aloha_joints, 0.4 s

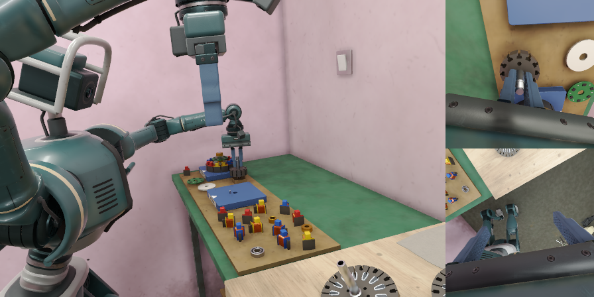R joints -15 143 42 78 -40 111 -155, 386 -297 411, 0 0 -100, 0 -100 0, 110. L joints 92 73 -84 75 -92 98 -90, 456 533 92, -1 0 -100, -100 2 1, 14. Torso joints 329. Base. Camera 389 -768 465, 1 97 -23, 99 -3 -10
[1.607, 1.276, -1.464, 1.304, -1.601, 1.716, -1.568, 0.13, -0.260, 2.503, 0.731, 1.355, -0.697, 1.933, -2.704, 1.00, 0.329, 0.000, 0.000, 0.000]

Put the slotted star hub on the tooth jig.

[1.664, 1.267, -1.424, 1.363, -1.597, 1.810, -1.749, 0.00, -0.258, 2.500, 0.730, 1.359, -0.698, 1.932, -2.703, 1.00, 0.329, 0.000, 0.000, 0.000]
